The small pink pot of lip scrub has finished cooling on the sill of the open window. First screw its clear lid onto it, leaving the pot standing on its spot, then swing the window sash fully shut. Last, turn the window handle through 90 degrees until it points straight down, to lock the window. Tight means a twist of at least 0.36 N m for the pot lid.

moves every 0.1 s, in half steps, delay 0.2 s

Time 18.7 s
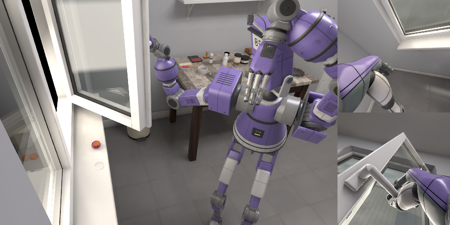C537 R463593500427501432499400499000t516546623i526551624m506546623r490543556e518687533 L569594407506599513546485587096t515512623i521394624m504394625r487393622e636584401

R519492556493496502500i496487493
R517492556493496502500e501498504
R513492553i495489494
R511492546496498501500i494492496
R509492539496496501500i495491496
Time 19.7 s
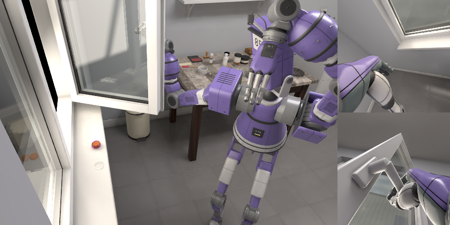C537 R470592522430492429503400508000t516549622i525552624m505545622r490543556e518687533 L569594407506599513546485587096t515512623i521394624m504394625r487393622e636584401

Rt503522488i496490495m500494495r500500501
Rt501501498i498501499m501508501r500499502
Rt499477503i500516502m501522504r500499505
Rt499470503i501522501m501529504r500498506
Rt498472503i501517501r500499505
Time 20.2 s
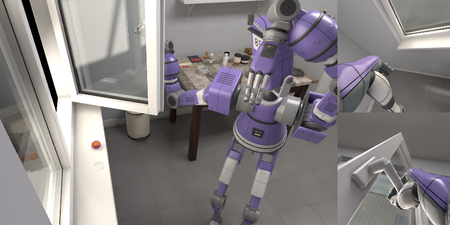C537 R470592522430493429502400508000t516549621i524555625m504547621r490542557e519687533 L569594407506599513546485587096t515512623i521394624m504394625r487393622e636584401

Rt499484500i500510500m501512500r500499504
Rt500493500r500500505
Rt501498500i499501499r500500505
Rr500500506
Ri499500500
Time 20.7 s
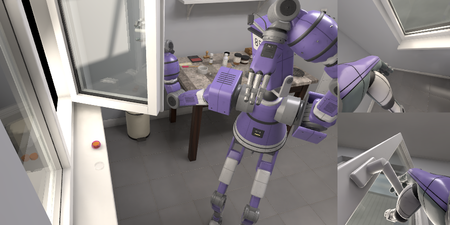C537 R470592522430493429502400508043t514518624i525576626m506576625r490541565e519687533 L569594407506599513546485587096t515512623i521394624m504394625r487393622e636584401

Rr501499503
hold
hold
R507500512r500500499
R516502525500498500500
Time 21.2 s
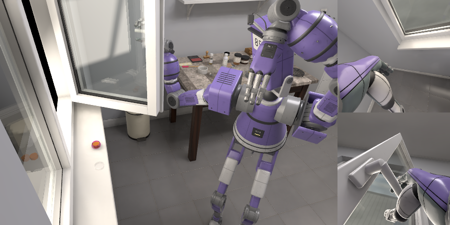C537 R470592522430493429502400508043t515518624i523576626m506576625r491540570e519687533 L569594407506599513546485587096t515512623i521394624m504394625r487393622e636584401

R526502537500496500500r499500497
R530502545500496500500r499500497
R531504549498496500500
R531504547498496500500
R526502537500496500500
